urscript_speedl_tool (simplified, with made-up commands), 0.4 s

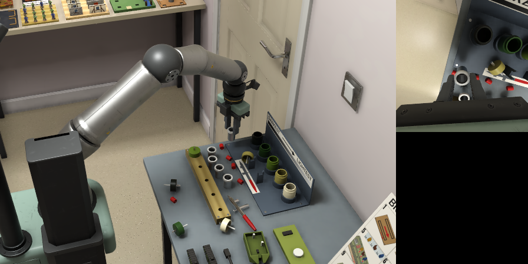R 124 1148 1420, 0 100 0, 64 0 -77, 30. Base. Camera 1241, 1 63 77, 100 -1 0

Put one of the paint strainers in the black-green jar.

speedl(in_tool([0.168, 0.106, -0.058, 0.00, 0.00, 0.82]), a=5)
rq_move(190)
set_base([0.000, 0.000, 0.000])
